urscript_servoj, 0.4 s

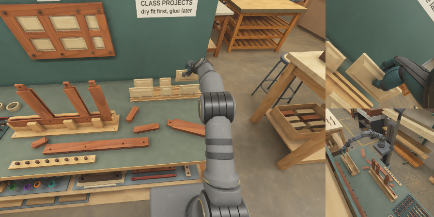R joints 3 49 -11 60 46 20 -43, 740 -59 984, 33 3 -94, 94 2 33, 11, tips 13 28 104, 20 51 105, 5 51 105. Torso joints 523. Base. Head -5 48. Camera 19 152 1493, 67 -6 -74, -9 -100 0
servoj([0.0482, 0.8525, -0.1873, 1.0479, 0.8047, 0.3507, -0.7461])
rq_move(220)
set_thumb([0.013, 0.028, 0.104])
set_index([0.020, 0.051, 0.105])
set_middle([0.005, 0.051, 0.105])
set_torso([0.523])
set_base([0.000, 0.000, 0.0000])
set_head([-0.0864, 0.8393])

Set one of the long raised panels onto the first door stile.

servoj([-0.1100, 0.4885, -0.2844, 1.2690, 0.6543, 0.5809, -0.5610])
rq_move(255)
set_thumb([0.014, 0.041, 0.100])
set_index([0.019, 0.046, 0.103])
set_middle([0.005, 0.046, 0.102])
set_head([-0.0885, 0.8392])
